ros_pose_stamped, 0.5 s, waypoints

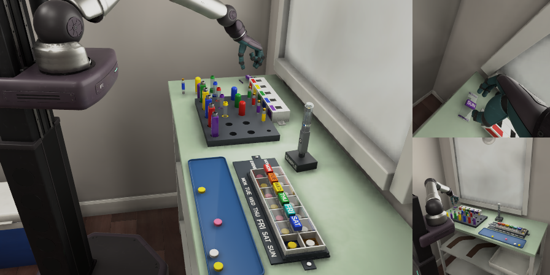R 555 551 68, 0 -1 -100, 91 41 -1, 40, tips 15 19 124, 24 74 125, 6 74 125, -10 40 66, -21 39 59. Base. Camera 494 -868 571, -7 86 -51, 100 8 -1
pose: {position: {x: 0.5553, y: 0.5515, z: 0.0681}, orientation: {x: 0.542, y: 0.840, z: -0.005, w: 0.001}}
gripper: {position: 0.0395}
thumb: {thumb_x: 0.0152, thumb_y: 0.0195, thumb_z: 0.1244}
index: {index_x: 0.0238, index_y: 0.0741, index_z: 0.1251}
middle: {middle_x: 0.0059, middle_y: 0.0739, middle_z: 0.1247}
ring: {ring_x: -0.0096, ring_y: 0.0401, ring_z: 0.0660}
little: {little_x: -0.0212, little_y: 0.0391, little_z: 0.0593}
base: {forward: 0.0000, left: 0.0000, turn_left: 0.000}

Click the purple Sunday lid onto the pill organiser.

pose: {position: {x: 0.5555, y: 0.5541, z: 0.0381}, orientation: {x: 0.542, y: 0.840, z: -0.001, w: 0.001}}
gripper: {position: 0.0396}
thumb: {thumb_x: 0.0151, thumb_y: 0.0189, thumb_z: 0.1246}
middle: {middle_x: 0.0058, middle_y: 0.0740, middle_z: 0.1247}
ring: {ring_x: -0.0097, ring_y: 0.0400, ring_z: 0.0659}
little: {little_x: -0.0214, little_y: 0.0396, little_z: 0.0588}
base: {forward: 0.0000, left: 0.0001, turn_left: 0.000}
